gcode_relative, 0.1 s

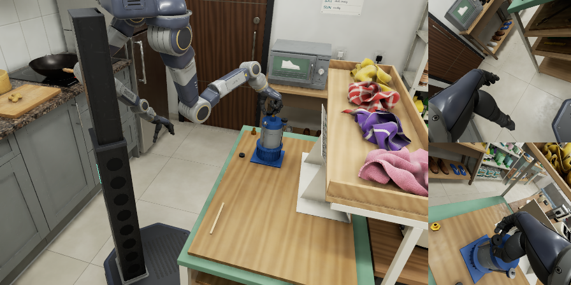R 574 -82 1029, 0 0 -100, 97 -22 0, 28, tips 13 25 124, 25 68 126, 5 68 125, -10 41 58, -22 41 52. L 191 289 797, 0 0 -100, -96 -29 0, 96, tips 15 12 123, 21 -106 124, 4 -106 125, -13 -107 122, -28 -104 102. Base. Camera -230 -1092 1655, 39 75 -53, 89 -45 2

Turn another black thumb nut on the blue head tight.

T1 G91 G1 X0.0 Y0.0 Z0.0 A0.0 B0.1 C0.8 S27.5
T1 M100 (ring) 0.1 -0.1 1.9
